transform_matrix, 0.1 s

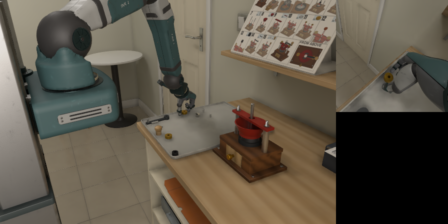R 565 324 20, -2 28 -96, 98 18 3, 24, tips 15 20 125, 16 74 125, 6 43 74. Base. Camera -37 -667 525, 42 81 -40, 88 -48 -4
matrix: -0.177 0.984 -0.024 0.565 0.943 0.177 0.282 0.324 0.282 0.027 -0.959 0.020; gripper: 0.024; thumb: 0.015 0.020 0.125; index: 0.016 0.074 0.125; middle: 0.006 0.043 0.074
base: 0.000 0.000 0.000

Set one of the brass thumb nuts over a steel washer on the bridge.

matrix: -0.178 0.984 -0.024 0.565 0.942 0.178 0.283 0.325 0.283 0.028 -0.959 0.020; gripper: 0.022; thumb: 0.015 0.023 0.125; index: 0.016 0.072 0.125; middle: 0.006 0.044 0.074
